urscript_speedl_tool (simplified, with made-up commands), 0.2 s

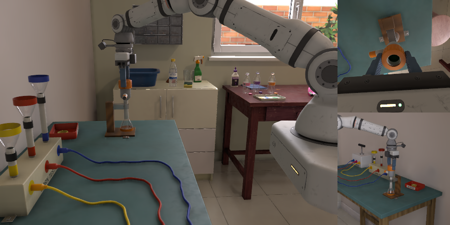R -173 187 1124, 0 100 0, 6 0 100, 50. Camera 398, 0 26 96, 100 -1 0

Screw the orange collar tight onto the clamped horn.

speedl(in_tool([0.000, 0.000, 0.000, 0.00, 0.00, 0.00]), a=5)
rq_move(106)
